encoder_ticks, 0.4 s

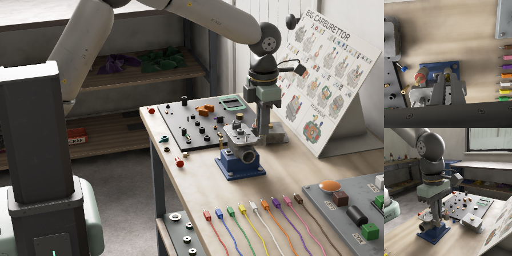R joints 93 25 -1 96 0 59 -3, 13 -525 964, 0 0 -100, -100 0 0, 8. Torso joints 463. Camera -1285 -23 1649, 87 -22 -44, -26 -96 -3
3101,2338,2041,3135,2052,2719,2010,8,463

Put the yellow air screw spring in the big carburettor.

3101,2338,2041,3136,2052,2718,2010,14,463
